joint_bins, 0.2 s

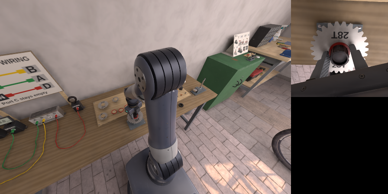R joints -2 22 111 0 48 -18, 393 8 91, -1 -1 -100, 35 -94 0, 43. Torso joints 530. Base. Camera 12 117 688, 62 -31 -72, -45 -89 0

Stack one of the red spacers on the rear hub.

128 128 128 128 128 128 133 128 128 128 128
